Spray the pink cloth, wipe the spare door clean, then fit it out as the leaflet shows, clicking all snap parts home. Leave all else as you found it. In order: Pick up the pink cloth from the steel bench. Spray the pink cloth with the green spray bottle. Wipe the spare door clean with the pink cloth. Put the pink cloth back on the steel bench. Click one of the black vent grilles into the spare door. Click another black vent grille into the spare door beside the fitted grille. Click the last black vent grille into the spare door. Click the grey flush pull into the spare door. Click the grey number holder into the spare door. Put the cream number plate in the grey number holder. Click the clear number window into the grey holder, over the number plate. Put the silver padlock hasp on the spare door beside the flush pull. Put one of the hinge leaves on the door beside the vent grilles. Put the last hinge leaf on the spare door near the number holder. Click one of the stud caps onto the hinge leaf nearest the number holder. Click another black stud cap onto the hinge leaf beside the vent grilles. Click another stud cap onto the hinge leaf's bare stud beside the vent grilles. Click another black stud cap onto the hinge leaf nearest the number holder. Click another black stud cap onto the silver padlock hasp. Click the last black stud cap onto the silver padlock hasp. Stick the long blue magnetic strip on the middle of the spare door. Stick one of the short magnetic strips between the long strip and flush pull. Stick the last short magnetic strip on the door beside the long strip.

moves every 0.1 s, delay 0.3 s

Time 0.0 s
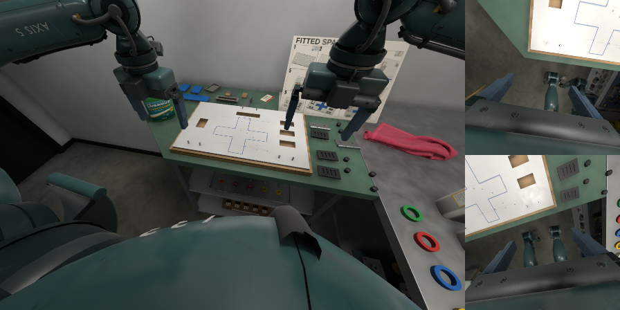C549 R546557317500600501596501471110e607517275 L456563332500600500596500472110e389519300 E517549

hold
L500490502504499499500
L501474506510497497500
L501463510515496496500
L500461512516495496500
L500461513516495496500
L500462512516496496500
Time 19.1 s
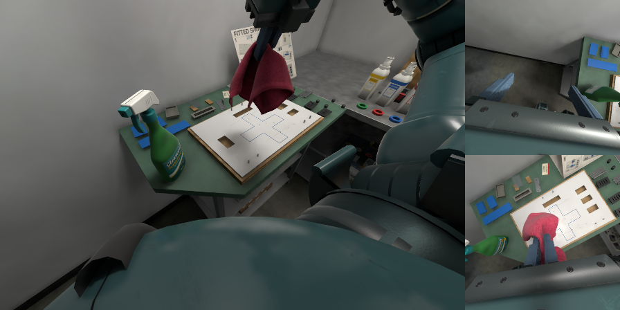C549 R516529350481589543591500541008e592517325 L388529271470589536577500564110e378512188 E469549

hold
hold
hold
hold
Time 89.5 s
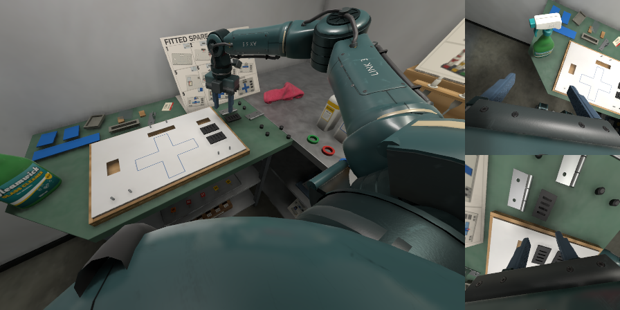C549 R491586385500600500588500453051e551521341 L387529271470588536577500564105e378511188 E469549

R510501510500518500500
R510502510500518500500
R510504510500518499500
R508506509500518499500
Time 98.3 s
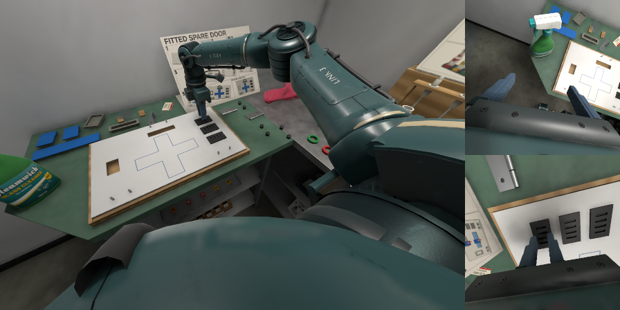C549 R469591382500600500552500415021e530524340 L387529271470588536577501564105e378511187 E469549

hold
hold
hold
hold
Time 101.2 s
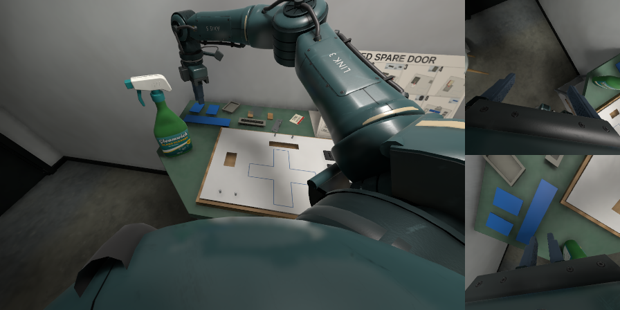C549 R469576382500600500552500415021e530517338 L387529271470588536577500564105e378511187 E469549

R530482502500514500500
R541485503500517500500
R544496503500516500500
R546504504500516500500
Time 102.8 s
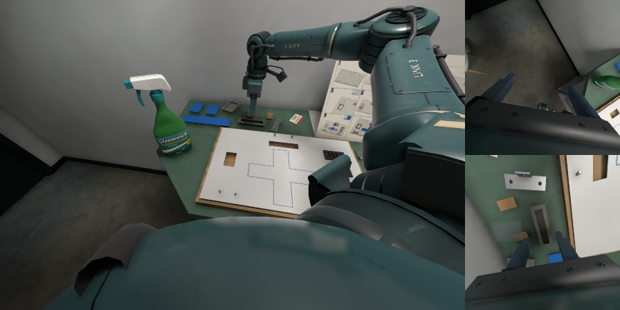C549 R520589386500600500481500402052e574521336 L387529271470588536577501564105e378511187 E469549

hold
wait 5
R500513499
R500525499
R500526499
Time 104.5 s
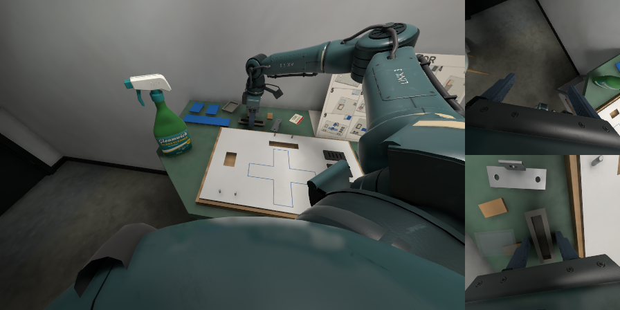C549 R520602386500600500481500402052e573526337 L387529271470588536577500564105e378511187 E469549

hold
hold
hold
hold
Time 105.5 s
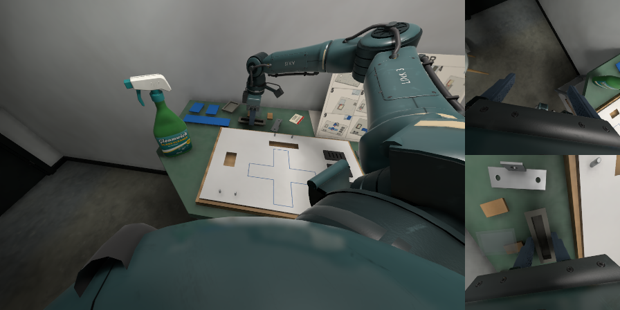C549 R520600386499600500481500402035e574525337 L387529271470588536577500564105e378511187 E469549

R529474463499499500500
R532481460
R533486459499499500500
R534490458
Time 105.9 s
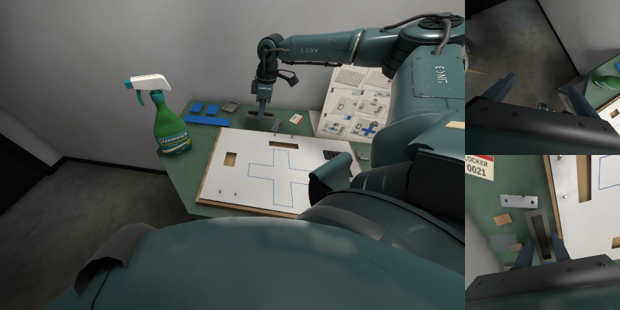C549 R530585374500600501482501402035e590522328 L387529271470588536577500564105e378511188 E469549

R534496458499499499500
R532508460499499499500
R527518466
R516520479
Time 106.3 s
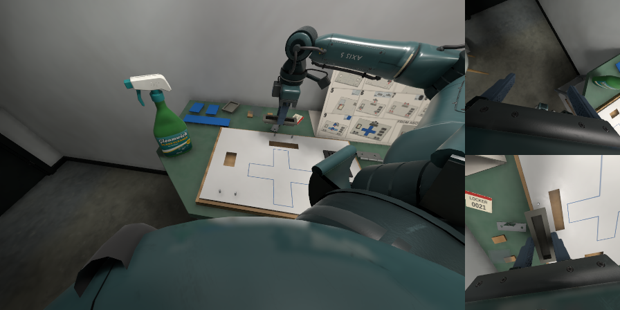C549 R542581359499600501483501401035e603529318 L387529271470588536577500564105e378511188 E469549

R506516492
R501509499
hold
hold
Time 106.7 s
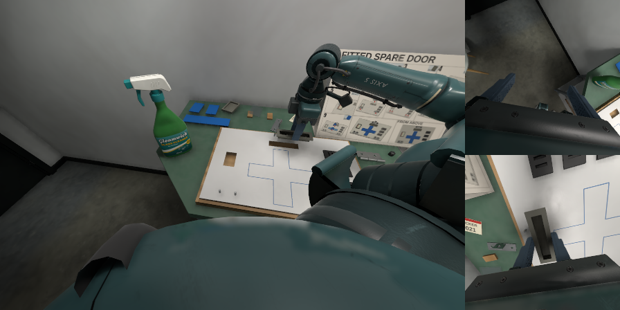C549 R552587347500600500484500401035e613540305 L387529271470588536577500564105e378511188 E469549

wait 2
R493503501
R487506503
R486510503
R489512502
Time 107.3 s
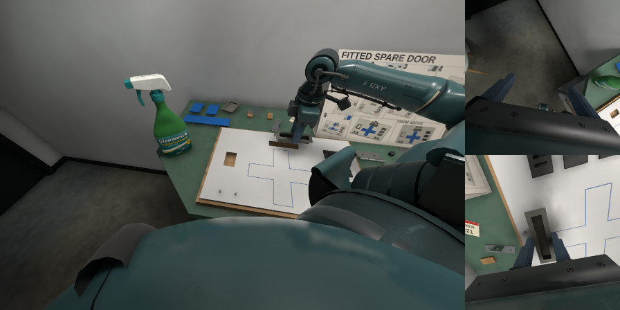C549 R551589348500600500484500401035e613539306 L387529271470588536577500564105e378511188 E469549

R494511501
R498509501
R500508501
R500509500
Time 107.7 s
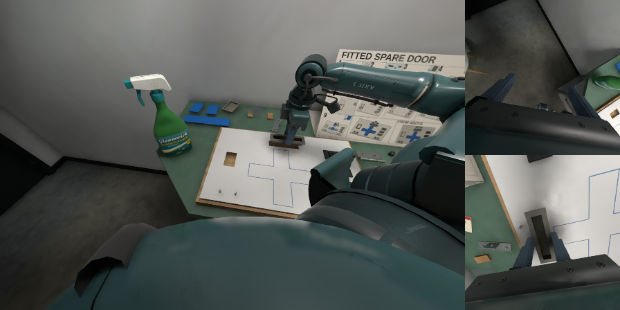C549 R546593348500600500484500401035e610537310 L387529271470588536577501564105e378511188 E469549

R500510499
R500510499
R500506500
hold
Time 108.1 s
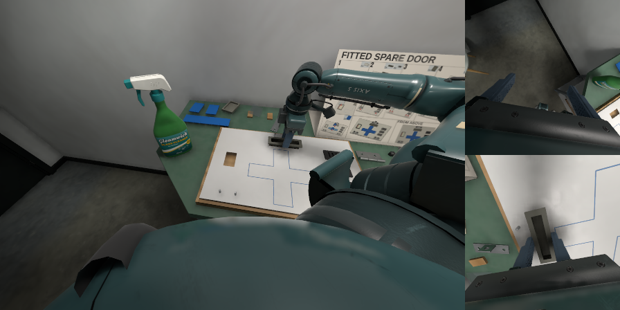C549 R546596349500600500484500401035e610537310 L387529271470588536577500564105e378511188 E469549

R500502500500500499500
hold
R501502500500500499510
R501502500500500499509
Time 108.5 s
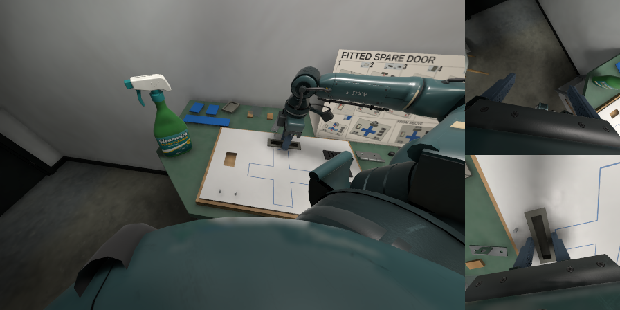C549 R546598349500600500484500401035e610537310 L387529271470588536577500564105e378511188 E469549

hold
hold
hold
R500495500
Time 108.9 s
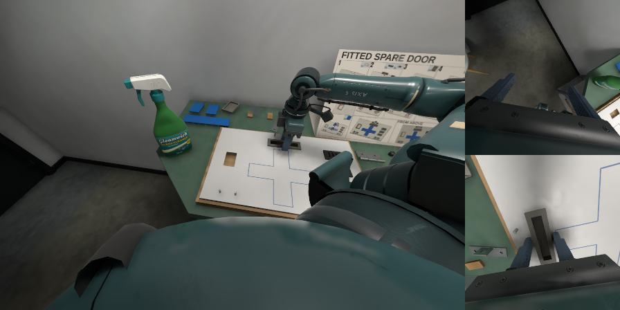C549 R546599349501600500484500401043e610537310 L387529271470588536577500564105e378511188 E469549

R500491500500500501473
R500492500
R500497500
hold
hold
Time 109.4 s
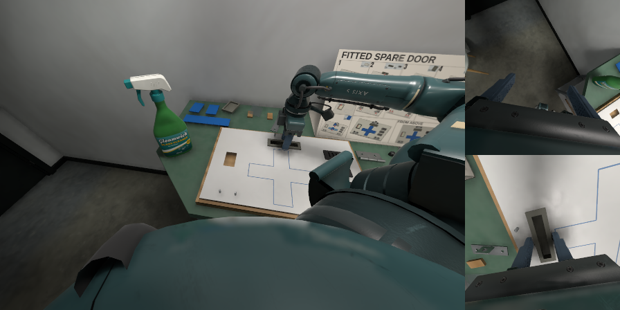C549 R546597349500600500484500401035e610537310 L387529271470588536577500564105e378511187 E469549

R499504500
R499507500
hold
R500503500
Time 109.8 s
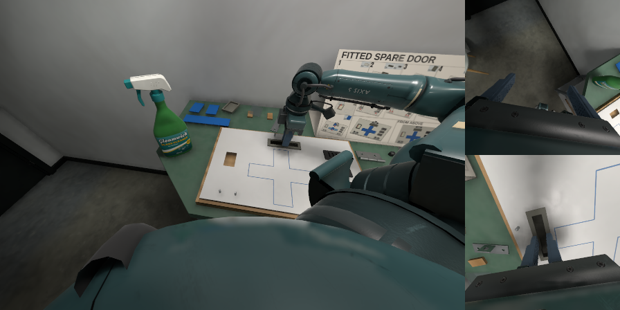C549 R546596349500600500484500401017e610537310 L387529271470588536577500564105e378511188 E469549

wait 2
R500506500
R500510500
R500513500
R501516500
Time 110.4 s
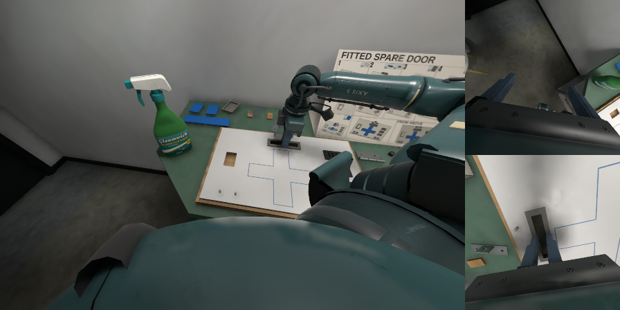C549 R546597349500600501484501401017e610537310 L387529271470588536577500564105e378511188 E469549

hold
hold
R500516500
hold
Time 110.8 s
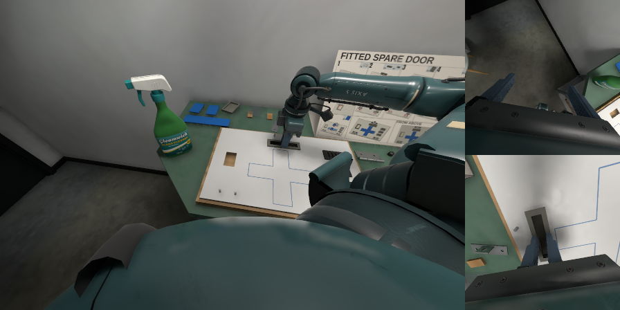C549 R546598349500600501484501401017e610537311 L387529271470588536577500564105e378511188 E469549

R500513500
R500501500
R499486502499499500540
R493475509499493497540
R487471517500487495540
R481479525500484494540
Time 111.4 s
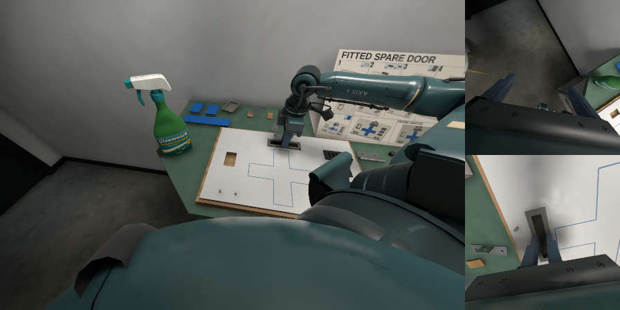C549 R546597349500600500484500401017e610537310 L387529271470588536577501564105e378511187 E469549

R479485530500483494532
R478490531500483493500e464478530
R477491532501483493500e464479526
R476493532502484494500e463482523
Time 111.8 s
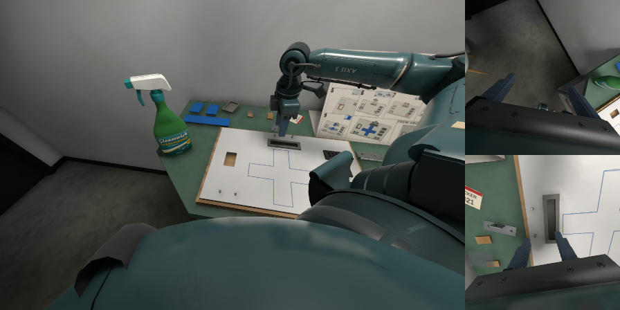C549 R540587357507600500503500400053e603531318 L387529271470588536577501564105e378511188 E469549

R476494532502484494500
R477495532502483494500
R476496533503483494500
R476498533504484494500
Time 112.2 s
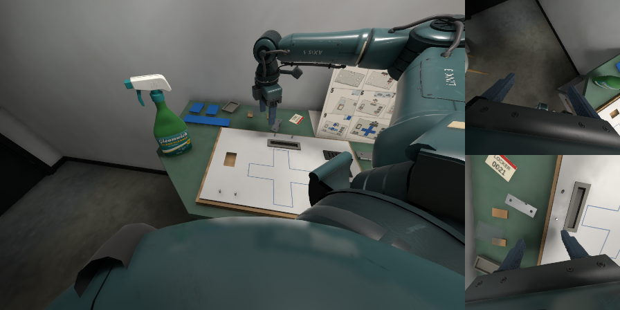C549 R530583370516599504527500404072e588522330 L387529271470588536577501564105e378511188 E469549

R476499533504484495500
R476499534504483495500
R476500534504483495500
R475501533505483495500
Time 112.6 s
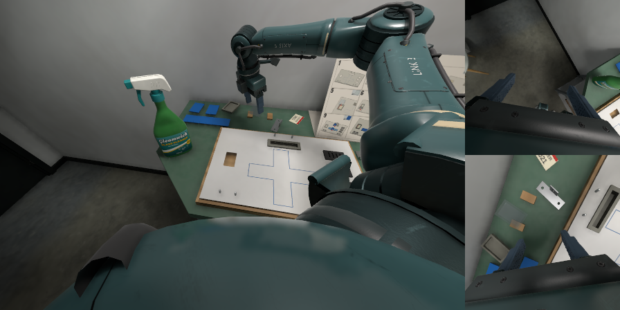C549 R519582384523596513550500413072e571519337 L387529271470588536577501564105e378511187 E469549

R475502534505484495500
R475504534505484496500
R476507533506483496500
R478513530506483496500
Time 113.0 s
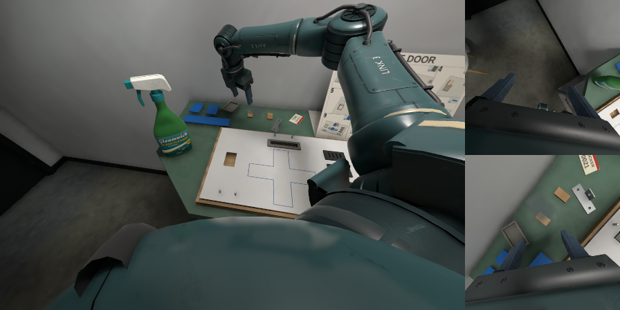C549 R507582400526593526571499430072e552521341 L387529271470588536577501564105e378511188 E469549

R481519526506484497500
R489519516504490499500
R497515506
R500508501
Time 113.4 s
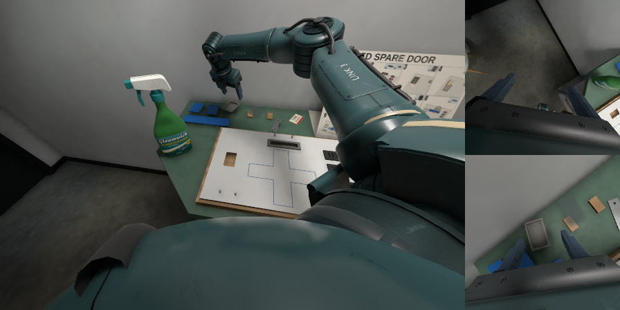C549 R498586411524590537585499447072e542524342 L387529271470588536577501564105e378511188 E469549

R500504500
hold
hold
hold
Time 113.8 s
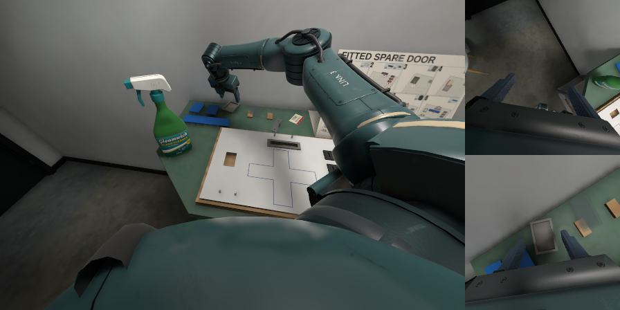C549 R496591414522588541588500452072e539528342 L387529271470588536577500564105e378511187 E469549

R502514504
R504526508
R504527507
R502518503
R500510500
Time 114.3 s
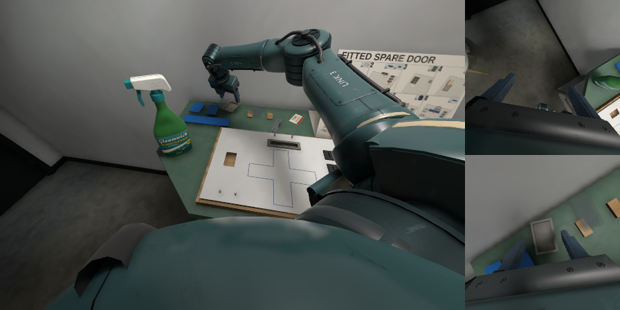C549 R497595415522588541588500452072e537532342 L387529271470588536577500564105e378511188 E469549

R500507500
hold
hold
R499500500500500500470
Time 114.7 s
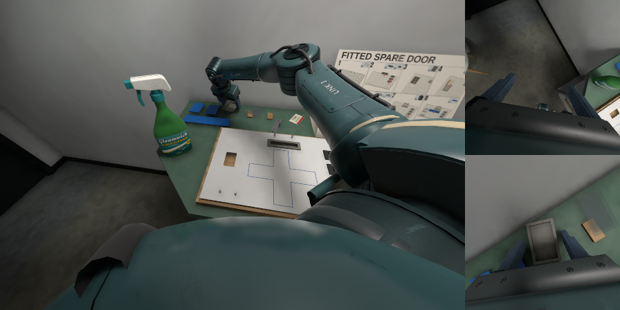C549 R498602416522588541588500452072e537535342 L387529271470588536577500564105e378511187 E469549

hold
hold
hold
hold
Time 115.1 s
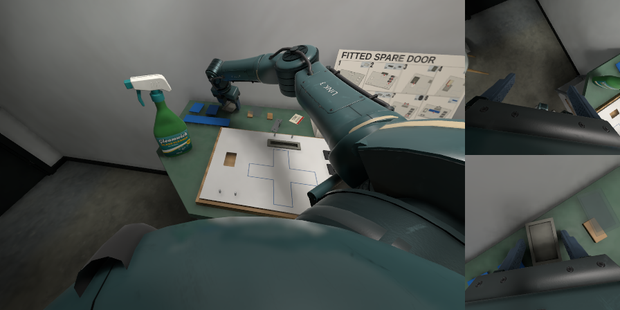C549 R498603417522588541588500452067e536535342 L387529271470588536577500564105e378511188 E469549

hold
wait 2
R500491500
R500481497e505486500
R500472483500497500500e520473500
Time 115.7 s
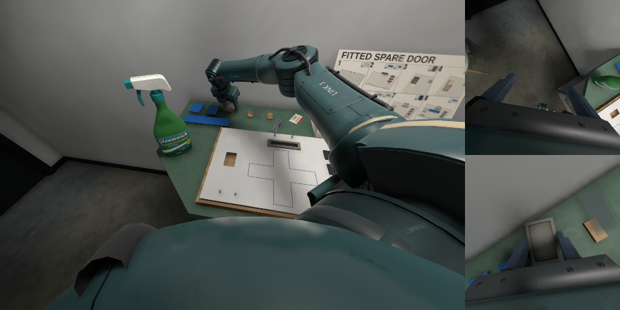C549 R497603417522588541588500452055e536535342 L387529271470588536577500564105e378511187 E469549

R501469467500494499500
R502471455500494500500
R501478449499494500500
R500484446499494500500
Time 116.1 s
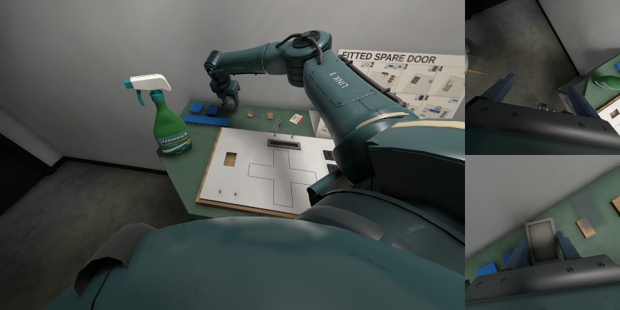C549 R497594412521588542589501454055e540529342 L387529271470588536577500564105e378511187 E469549

R500487445499494500500
R501488444499493499500
R501490444499493499500
R500493443499494500500
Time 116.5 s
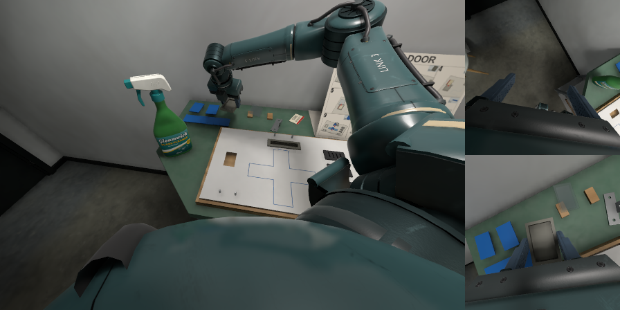C549 R498585390517588544593501463055e555518340 L387529271470588536577500564105e378511188 E469549

R500495443500494500500e509490495
R500497444500494500500
R500501444499494500500
R500510447499493500500
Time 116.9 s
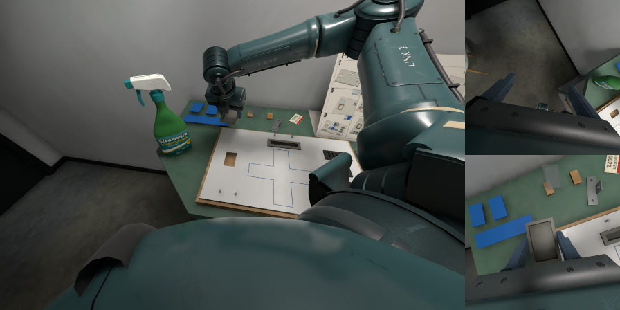C549 R498581363512588546596500474055e564513337 L387529271470588536577500564105e378511188 E469549

R500518454500493500500
R500519471
R500515489
R500509498
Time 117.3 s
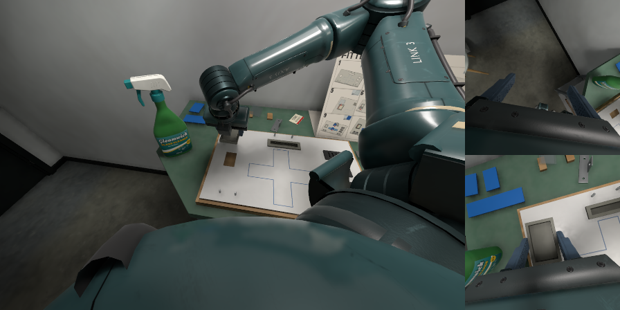C549 R499583344508588547598501482055e564512337 L387529271470588536577500564105e378511188 E469549

R500504501
hold
hold
hold
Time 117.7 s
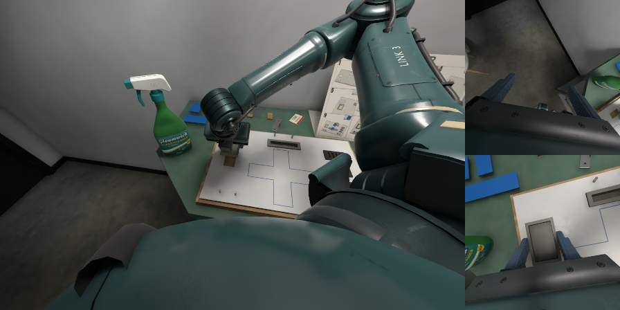C549 R499589339507588547599500484055e561514338 L387529271470588536577500564105e378511187 E469549

R499502493
R498506486
R497510485e486501503
R498513488e487502503
R499512493499499500500
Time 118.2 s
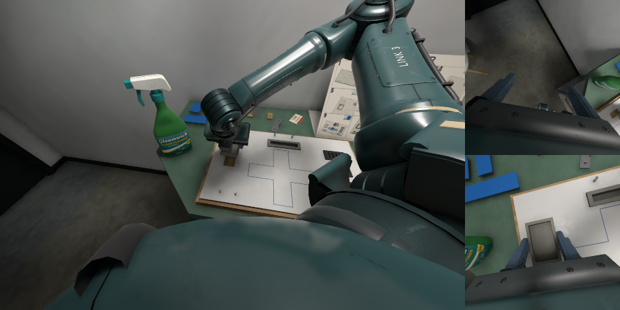C549 R499589338507588547599501484055e560515338 L387529271470588536577501564105e378511187 E469549

R500510498
R500507500
R499506500
R500506500
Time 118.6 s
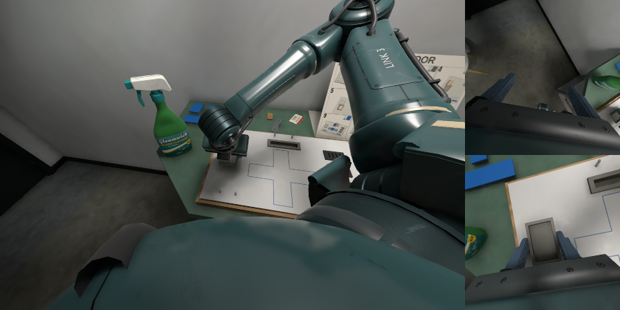C549 R498594333507588546599500484055e555516340 L387529271470588536577500564105e378511187 E469549

R500506500
R500504500
hold
hold
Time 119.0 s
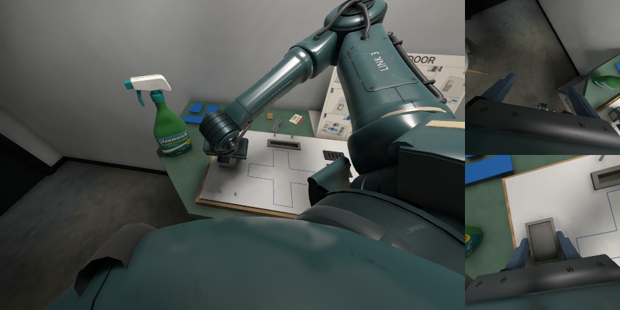C549 R498597333507589546599500485055e554518340 L387529271470588536577500564105e378511187 E469549

R500502500500500500510
R500502500500500500509
hold
hold
R500496500
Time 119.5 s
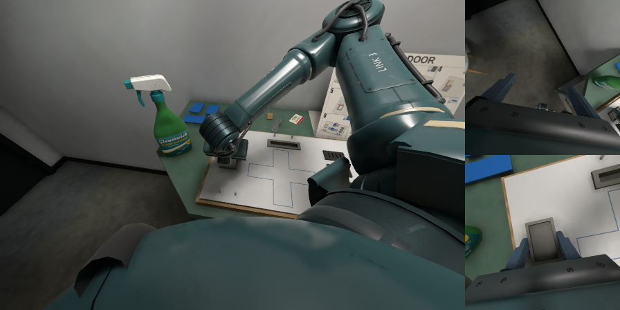C549 R498598333507588546599500484057e554518340 L387529271470588536577500564105e378511188 E469549

R500489500
R500487501497500500500
R500494502491500501500
R500500503486500503500
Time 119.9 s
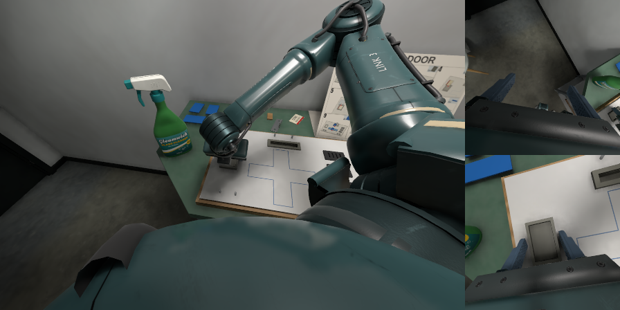C549 R498596333507588546599500485064e554517340 L387529271470588536577500564105e378511187 E469549

R501501503485500503500
R501501503488500502500
hold
hold
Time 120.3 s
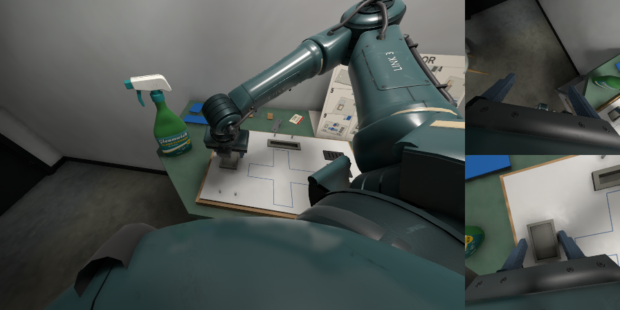C549 R498595334504595531599500485064e563518339 L387529271470588536577500564105e378511187 E469549

R500499500500500500500
R500500500500500500473
R500500500
hold
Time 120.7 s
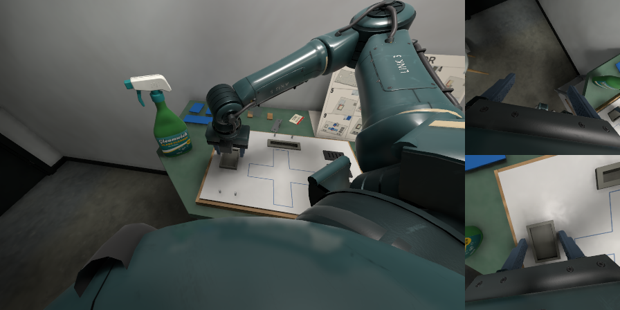C549 R498595334504597526599500485064e565519338 L387529271470588536577500564105e378511187 E469549

hold
hold
hold
R500502500
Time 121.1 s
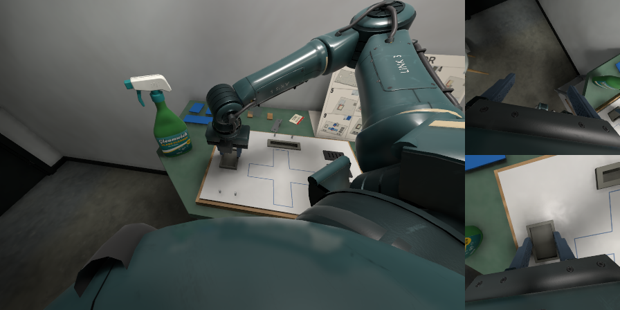C549 R498595334504597526599500485040e565519338 L387529271470588536577500564105e378511187 E469549

R500505500
R500506500
R500504500
hold
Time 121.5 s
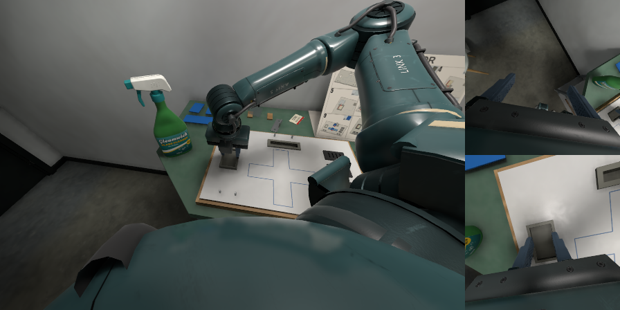C549 R498595334504597526599500485037e565519338 L387529271470588536577500564105e378511187 E469549

hold
R500507500
R500510500
R500513500
R501516500
R500516500
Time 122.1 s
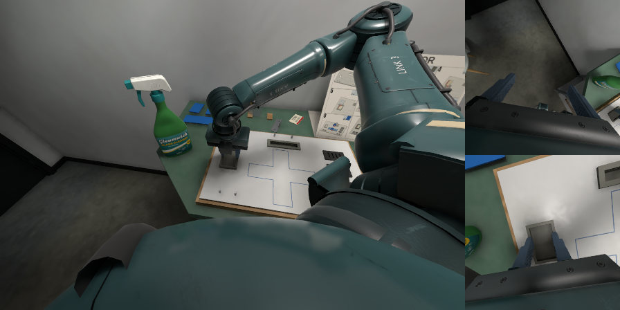C549 R498596334504596526599501485037e565519339 L387529271470588536577500564105e378511188 E469549

hold
hold
R500501500
R502487502498501499521e507491497
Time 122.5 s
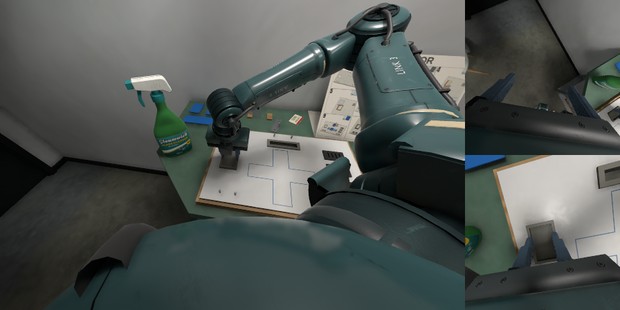C549 R498596335503596527599501485037e564520339 L387529271470588536577500564105e378512188 E469549

R513475511499504500500e520488491
R526471521500506500500
R535479528500507500500
R538487532500508500500
R540492533500508500500
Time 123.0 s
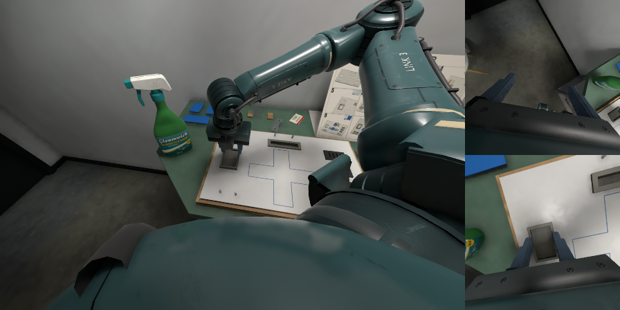C549 R502589337505597525598500481051e573516336 L387529271470588536577500564105e378511188 E469549

R540494533500508500500
R540496533500508499500
R540497533500508499500
R540498534501508500500e520509485
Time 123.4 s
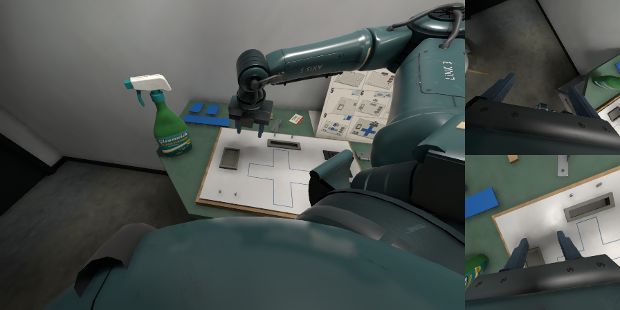C549 R516584349507597525596500472058e586520330 L387529271470588536577500564105e378511187 E469549

R540499534501508500500
R540500533500508499500
R540502533500508499500
R540503533501508500500
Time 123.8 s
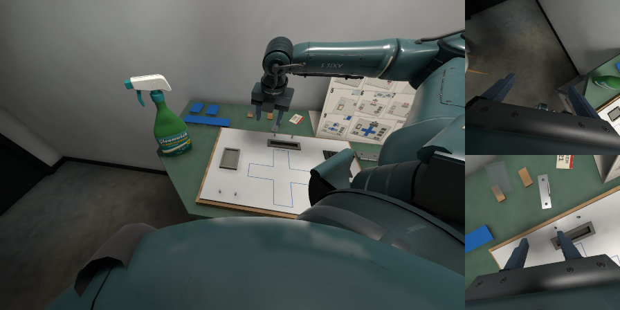C549 R535582365510597523591501459058e599526322 L387529271470588536577500564105e378511187 E469549

R540504533501508500500
R540507533500508499500
R539510533500508499500
R536516530501507500500
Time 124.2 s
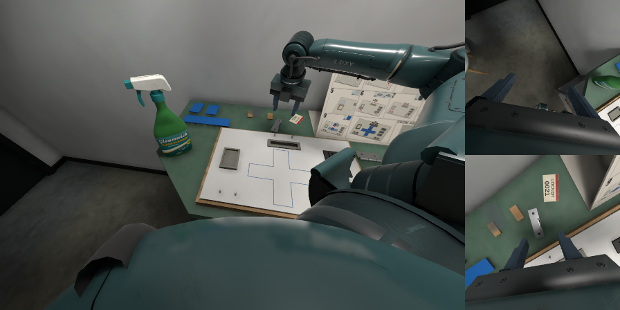C549 R550583378512597522587500450058e602529319 L387529271470588536577500564105e378511187 E469549

R531521526501507500500
R519521516
R506516506
R499509500
